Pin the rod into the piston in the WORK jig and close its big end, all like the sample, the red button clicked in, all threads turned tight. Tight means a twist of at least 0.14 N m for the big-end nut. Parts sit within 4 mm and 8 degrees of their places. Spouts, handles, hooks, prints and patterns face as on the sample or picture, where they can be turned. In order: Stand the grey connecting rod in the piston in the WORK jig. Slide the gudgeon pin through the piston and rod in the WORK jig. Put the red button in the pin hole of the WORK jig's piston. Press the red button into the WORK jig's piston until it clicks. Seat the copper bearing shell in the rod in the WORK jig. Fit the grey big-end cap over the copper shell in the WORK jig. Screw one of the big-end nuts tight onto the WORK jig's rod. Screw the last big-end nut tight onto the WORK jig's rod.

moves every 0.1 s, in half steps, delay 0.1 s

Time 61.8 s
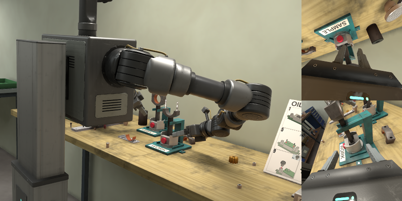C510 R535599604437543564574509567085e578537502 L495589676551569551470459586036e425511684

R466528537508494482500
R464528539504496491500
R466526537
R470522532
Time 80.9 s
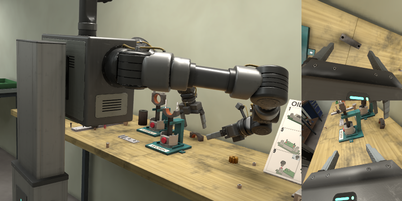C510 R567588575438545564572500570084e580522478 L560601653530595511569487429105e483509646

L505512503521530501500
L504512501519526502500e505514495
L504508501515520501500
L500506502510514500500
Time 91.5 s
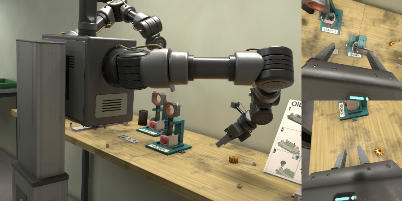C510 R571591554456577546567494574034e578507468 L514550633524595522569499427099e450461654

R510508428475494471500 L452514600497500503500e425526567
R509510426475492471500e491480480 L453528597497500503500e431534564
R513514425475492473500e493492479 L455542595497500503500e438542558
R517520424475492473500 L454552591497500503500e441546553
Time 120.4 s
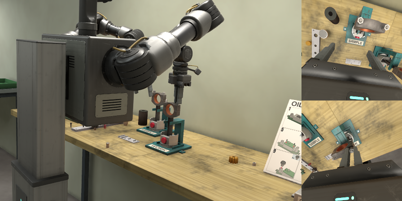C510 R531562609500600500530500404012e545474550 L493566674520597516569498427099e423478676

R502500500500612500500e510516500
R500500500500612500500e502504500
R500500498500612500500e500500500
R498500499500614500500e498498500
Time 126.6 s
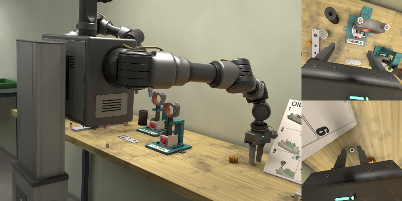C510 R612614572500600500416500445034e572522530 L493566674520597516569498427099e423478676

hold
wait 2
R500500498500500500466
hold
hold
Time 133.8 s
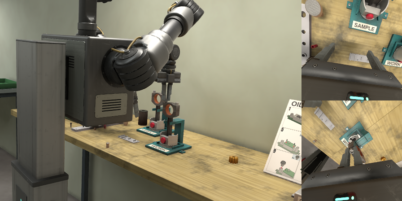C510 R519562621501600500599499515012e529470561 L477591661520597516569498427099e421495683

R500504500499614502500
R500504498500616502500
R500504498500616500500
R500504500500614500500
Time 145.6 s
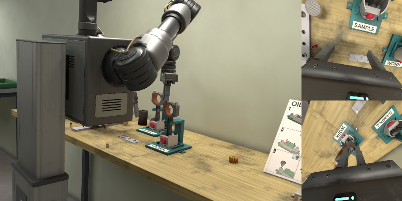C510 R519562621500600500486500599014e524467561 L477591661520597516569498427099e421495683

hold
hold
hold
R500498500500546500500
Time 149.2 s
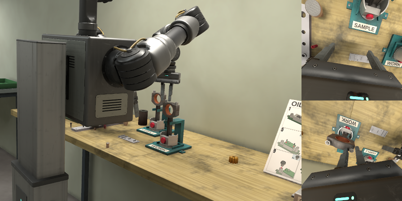C510 R519562621500600500400500509022e532476562 L477591661520597516569498427099e421495683

R500500498500386500500e483472496
R500500498500386500500
R500498500502386500500
R500500500502388500500
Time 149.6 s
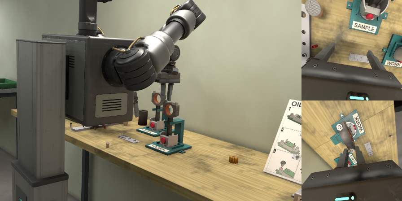C510 R519562621500600500425500434022e529471561 L477591661520597516569498427099e421495683

R500500500500386500500
R500498500500386500500
R500498500500386500500e491492498
R500498500500386500500e501500498
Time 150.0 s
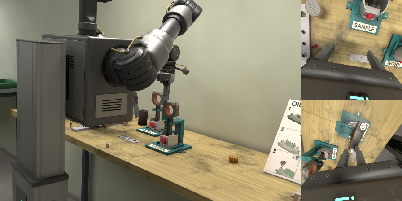C510 R519562621500600500495500400022e526468561 L477591661520597516569498427099e421495683

R500500498500386500500e504502499
R500500500500388500500e500500500
R500500500500386500500e502502500
R500500500500384500500e502502500
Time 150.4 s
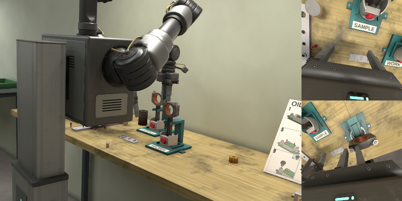C510 R519562621500600500569500427022e526468561 L477591661520597516569498427099e421495683

R500498500502386500500e501498498
R500500500500386500500e500498498
R500500498500386500500e498498499
R500500498500386500500e498496499
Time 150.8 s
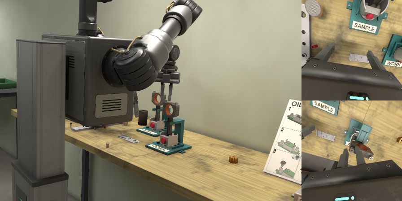C510 R519562621500600500600500500022e526468561 L477591661520597516569498427099e421495683

R500498500500386500500e500496498
R500498500500386500500e502500500
R500500500500386500500e502502500
R502500500500386500500e501500498
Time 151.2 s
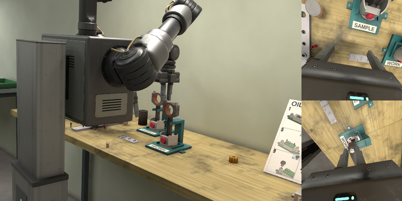C510 R519562621500600500569500572022e526468561 L477591661520597516569498427099e421495683

R500500500500388500500e500500500
R500500498500388500500e502502500
R500500498500394500500
R500500500500432500500
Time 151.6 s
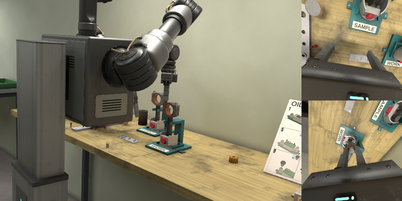C510 R519562621500600500498500600022e525467560 L477591661520597516569498427099e421495683

R500500500500472500500
hold
R500498500500500500487
hold
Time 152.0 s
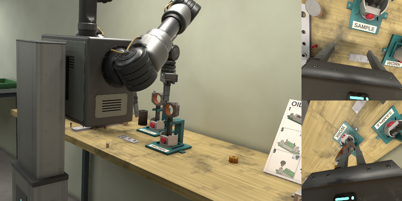C510 R519562621500600500486500599022e525467560 L477591661520597516569498427099e421495683

hold
hold
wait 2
R500500500500542500500
R500500500500586500500
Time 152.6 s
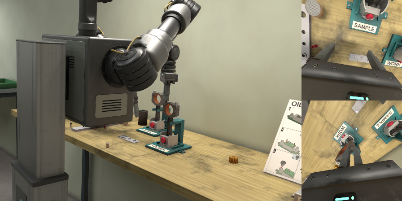C510 R519562621500600500487500599012e525467560 L477591661520597516569498427099e421495683

R500500500500608502500
R500500500500608502500
R500500500500610500500
R500500500500608500500
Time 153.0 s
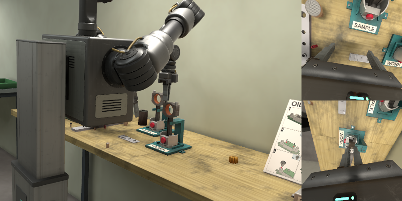C510 R519562621500600500558500581012e530472561 L477591661520597516569498427099e421495683

R498500500500608500500
R500500500500610500500
R498500500500608500500
R498500499500608500500e509512502
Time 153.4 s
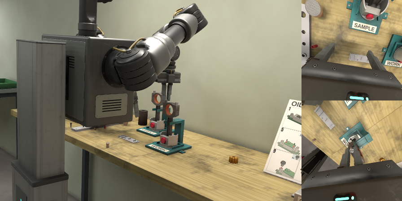C510 R519562621500600500598500517012e533477562 L477591661520597516569498427099e421495683

R498500499500608500500e502500500
R498500500500608502500e500500500
R500500500500610502500e500498498
R500500500500610502500e500500500
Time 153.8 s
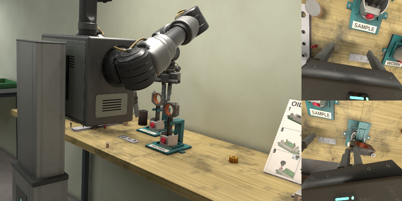C510 R519562621500600500583500444012e533478562 L477591661520597516569498427099e421495683

R500500500500608500500e500500500
R498500500500608500500e500500500
R498500500500608500500e500502502
R498500500500608500500e500500500
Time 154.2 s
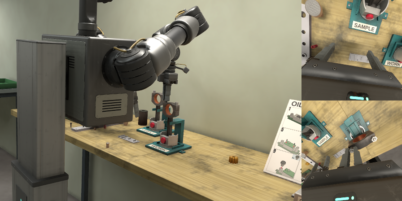C510 R519562621500600500520500402012e533478562 L477591661520597516569498427099e421495683

R498500500500608502500e500502502
R498500500500608502500e500500500
R498500500500608502500e500500500
R498500500500610500500e500502500
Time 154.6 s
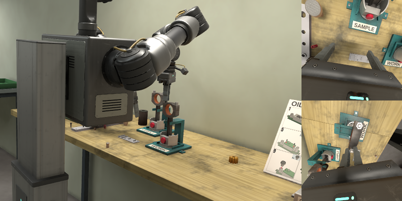C510 R519562621500600500446500416012e533478562 L477591661520597516569498427099e421495683

R498500500498608500500e498500500
R498500500500608502500e500500502
R498500500500608502500e502500500
R498500500500602500500
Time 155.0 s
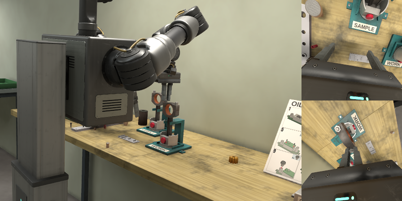C510 R519562621500600500403500476012e533478562 L477591661520597516569498427099e421495683

R498500500500566500500
R498500500500530500500
hold
hold
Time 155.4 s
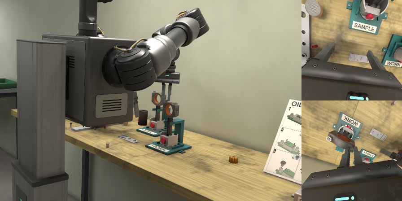C510 R519562621501600500401501516013e534479562 L477591661520597516569498427099e421495683

R498500499500466502500
R498500499500436502500
R500500500500446500500e491484498
hold
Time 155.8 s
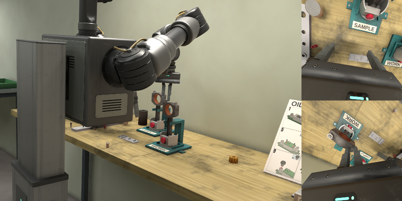C510 R519562621500600500401500489012e533477562 L477591661520597516569498427099e421495683

hold
hold
R500500500500500502512
hold
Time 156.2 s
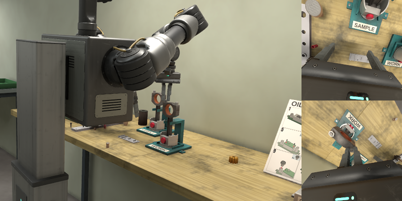C510 R519562621500600500401500485012e533477562 L477591661520597516569498427099e421495683

R500500498500500500500
hold
hold
hold
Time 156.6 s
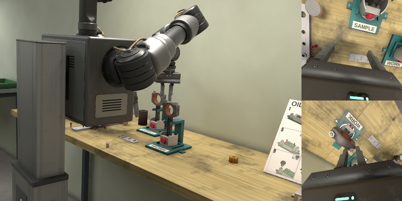C510 R519562621500600500401500485024e533477562 L477591661520597516569498427099e421495683

R501488498
R501476494
R504460481
R507450461500500500536
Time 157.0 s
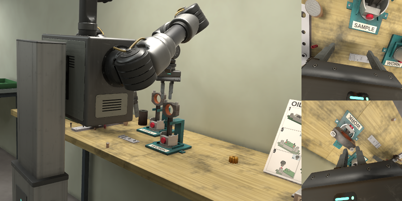C510 R519558620500600500401500485024e533474560 L477591662520597516569498427099e421495683

R513448441
R515452431e530450437
R513466441e518452444
R509478459e509466461
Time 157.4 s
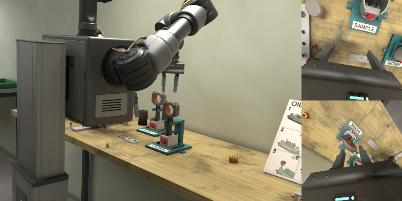C510 R522549608500600501401500485056e539464548 L477591661520597516569498427099e421495683

R502490481
hold
hold
hold
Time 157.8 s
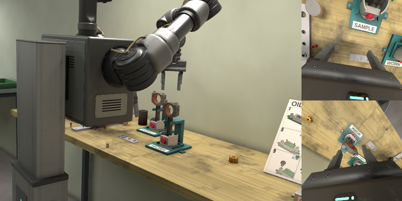C510 R522547605500600500401500485060e540463546 L477591662520597516569498427099e421495683

hold
hold
hold
hold
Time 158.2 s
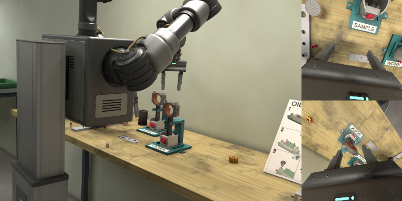C510 R522547605500600500401500485060e540463546 L477591661520597516569498427099e421495683

hold
hold
hold
hold
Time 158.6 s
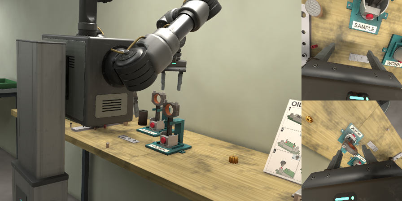C510 R522547605500600500401500485060e540463546 L477591661520597516569498427099e421495683

hold
hold
hold
hold
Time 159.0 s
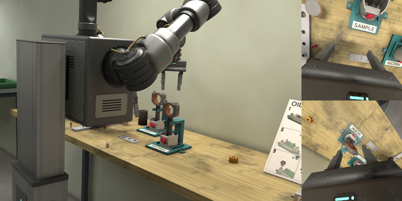C510 R522547605500600500401500485060e540463546 L477591661520597516569498427099e421495683

done
